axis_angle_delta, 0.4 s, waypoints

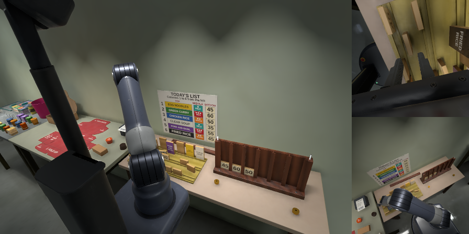R 367 318 87, 1 2 -100, 100 3 1, 32. Base. Camera -293 -367 764, 75 48 -46, 49 -87 -11

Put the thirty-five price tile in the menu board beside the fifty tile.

position: 0.0 2.1 -1.0; rotation: -0.08 -0.14 -0.99 0.2
base: 0.0 0.0 0.0
